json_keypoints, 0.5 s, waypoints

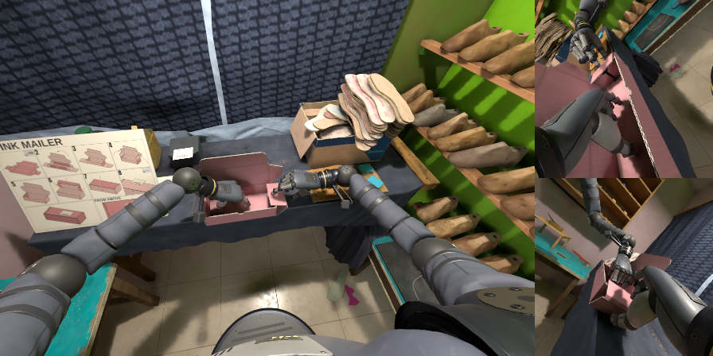R 508 -132 809, 9 68 -72, 4 72 69, 36, tips 15 12 125, 15 82 126, 6 43 74, -10 40 66, -21 39 60. L 519 36 765, 15 1 -99, -7 100 0, 60, tips 11 3 124, 14 -98 125, 6 -44 73, -10 -41 65, -21 -40 58. Base. Head -10 50. Camera 122 -14 1377, 64 -11 -76, -17 -98 0
{"right": {"points": [496.5, -214.0, 895.3, 506.8, -152.1, 789.2, 508.9, -111.5, 828.0], "thumb": [14.9, 11.6, 124.8], "index": [15.1, 82.2, 125.5], "middle": [6.2, 43.3, 74.3], "ring": [-9.7, 40.0, 66.0], "little": [-21.4, 38.6, 59.8]}, "left": {"points": [501.4, 34.8, 884.0, 516.6, 75.3, 765.2, 521.8, -4.2, 765.5], "thumb": [11.2, 3.5, 124.1], "index": [14.3, -98.4, 125.4], "middle": [6.0, -44.0, 72.8], "ring": [-9.8, -40.8, 64.7], "little": [-21.0, -39.7, 58.4]}, "base": [0.0, 0.0, 0.000], "head": [-0.176, 0.872]}

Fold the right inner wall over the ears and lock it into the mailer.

{"right": {"points": [500.1, -190.5, 903.4, 509.9, -128.8, 797.1, 512.3, -87.9, 836.0], "thumb": [15.0, 11.3, 124.8], "index": [15.2, 82.3, 125.5], "middle": [6.2, 43.3, 74.0], "little": [-21.2, 38.6, 59.9]}, "left": {"points": [501.3, 38.4, 868.9, 516.0, 79.3, 750.3, 521.6, 0.6, 750.0], "thumb": [14.7, 3.7, 124.4], "index": [14.4, -97.3, 125.1], "middle": [6.0, -44.0, 72.9], "ring": [-9.8, -40.8, 64.8], "little": [-21.4, -39.7, 57.5]}, "head": [-0.181, 0.870]}
